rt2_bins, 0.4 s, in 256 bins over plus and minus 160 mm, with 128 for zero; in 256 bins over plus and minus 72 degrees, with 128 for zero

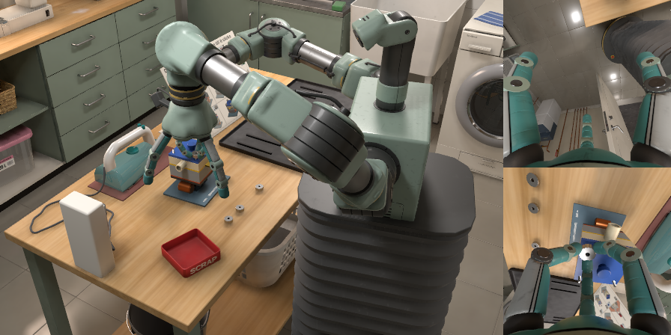R 554 -146 165, 0 0 -100, 89 -46 1, 20, tips 0 -17 146, 16 9 146, -15 9 146. L 347 356 476, 0 0 -100, 0 -100 0, 142, tips 0 82 147, 71 -41 147, -71 -41 147. Base. Camera 12 1121 1060, 23 -79 -57, -96 -28 0

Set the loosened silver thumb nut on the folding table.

0 128 128 140 128 128 128 246 128 128 128 128 128 128 128 128 128 128 128 128 128 128 128 0 128 128 128 128 128 128 128 128 128 128 128 128
